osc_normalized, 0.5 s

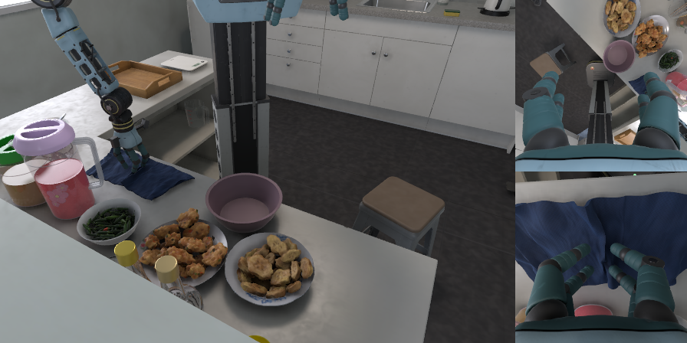R 138 -417 33, 0 0 -100, 73 68 0, 26, tips 18 -22 131, 19 20 131, -19 19 131, -19 -19 131. L 495 -5 535, 0 0 -100, 0 -100 0, 112, tips 19 66 131, 19 -66 131, -19 -66 131, -19 66 131. Camera 1120 -270 678, -77 21 -60, 27 96 -1

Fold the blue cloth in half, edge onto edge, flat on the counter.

[0.006, 0.005, -0.024, 0.000, 0.000, 0.000, 0.53, 0.000, 0.007, 0.005, 0.000, -0.008, -0.001, 0.000, 0.000, 0.000, 0.000, 0.000, 0.000, 0.000, 0.000, 0.000, 0.000, 0.000, 0.000, -1.00, 0.000, 0.000, 0.000, 0.000, 0.000, 0.000, 0.000, 0.000, 0.000, 0.000, 0.000, 0.000]
